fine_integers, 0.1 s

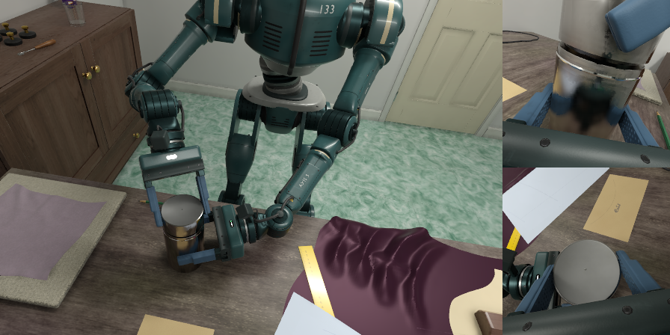R 614 -169 152, 61 38 -69, 52 -85 0, 79. L 614 -176 62, 37 -92 -10, -93 -37 0, 79. Camera 977 -31 613, -75 -4 -66, -13 99 9
61374,-16925,15166,-26095,-7382,-11096,7890,61374,-17605,6186,15729,-10586,14186,7886

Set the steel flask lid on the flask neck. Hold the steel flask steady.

61423,-17136,15066,-27997,-3089,-11899,6896,61392,-17598,6176,15774,-10598,14157,6890
